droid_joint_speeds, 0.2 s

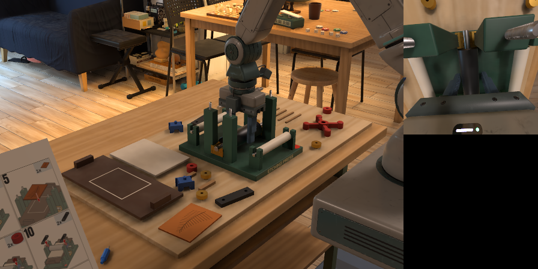R joints -3 34 -4 117 6 29 -97, 506 0 60, 0 1 -100, -100 -2 0, 50. Torso joints 543. Base. Camera -224 935 615, 62 -66 -42, -74 -67 -2

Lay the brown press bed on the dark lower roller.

[0.00, -0.13, -0.02, -0.01, -0.02, 0.14, 0.01, 0.55, 0.000, 0.000, 0.000, 0.00]
